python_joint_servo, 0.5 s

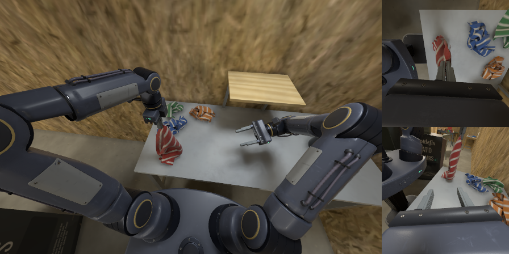R joints 13 39 -15 92 43 95 22, 421 -182 202, -24 92 -32, 92 32 24, 59. L joints -5 7 11 105 -22 74 -72, 382 198 282, 0 0 -100, 100 -8 0, 2. Torso joints 522. Base. Head 8 52. Camera 47 10 728, 61 9 -79, 14 -99 0
right.servo_j([0.219, 0.685, -0.259, 1.600, 0.749, 1.651, 0.384])
right.gripper.move(0.059)
left.servo_j([-0.081, 0.122, 0.190, 1.837, -0.376, 1.296, -1.257])
left.gripper.move(0.002)
torso.move(0.522)
base.move(0.000, 0.000, 0.000)
head.move(0.141, 0.907)

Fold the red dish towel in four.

right.servo_j([0.267, 0.729, -0.221, 1.751, 0.980, 1.615, 0.446])
left.servo_j([-0.178, 0.191, 0.245, 1.590, -0.369, 1.517, -1.144])
left.gripper.move(0.000)
head.move(0.138, 0.907)
